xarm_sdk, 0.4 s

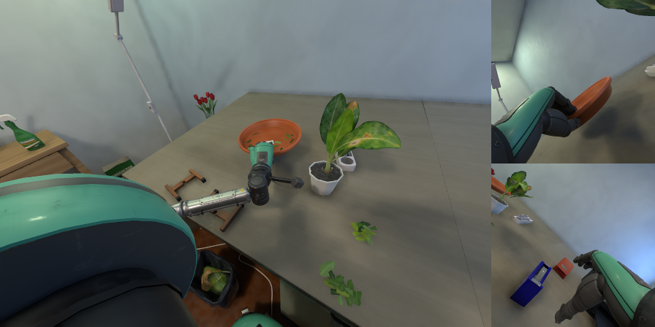R 409 -452 942, 52 16 -84, 74 40 54, 96, tips 15 -12 123, 21 106 124, 4 106 125, -13 107 122, -28 104 102. L 543 370 850, 63 42 -65, -54 -37 -76, 0, tips 16 -41 124, 21 -54 126, 3 -53 126, -13 -59 121, -28 -55 109. Base. Head 43 31. Camera 157 61 1232, 50 58 -64, 67 -73 -14
right.set_servo_cartesian([409.0, -451.9, 942.2, 147.5, 5.0, 115.0])
right.set_gripper_position(850)
right.move_thumb(15.0, -12.1, 123.1)
right.move_index(21.1, 105.7, 124.2)
right.move_middle(4.0, 106.3, 125.3)
right.move_ring(-12.5, 106.7, 121.6)
right.move_little(-28.1, 104.4, 102.2)
left.set_servo_cartesian([543.4, 370.1, 849.9, -130.9, 0.1, -55.8])
left.set_gripper_position(0)
left.move_thumb(15.6, -40.8, 124.1)
left.move_index(21.0, -53.6, 126.0)
left.move_middle(2.8, -52.5, 125.7)
left.move_ring(-12.6, -58.7, 120.5)
left.move_little(-27.7, -55.1, 109.0)
base.move(0.0, 0.0, 0.0)
head.move(43.1, 31.4)

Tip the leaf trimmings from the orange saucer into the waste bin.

right.set_servo_cartesian([408.9, -452.0, 942.1, 147.4, 5.0, 115.0])
right.move_thumb(14.9, -12.0, 123.1)
left.set_servo_cartesian([542.8, 369.4, 850.7, -130.4, 0.1, -55.8])
left.move_thumb(19.5, -76.9, 104.1)
left.move_index(18.7, -29.6, 114.1)
left.move_middle(4.8, -40.5, 118.7)
left.move_ring(-11.6, -55.9, 119.6)
left.move_little(-26.6, -54.3, 109.0)
base.move(-0.1, 0.1, 0.0)
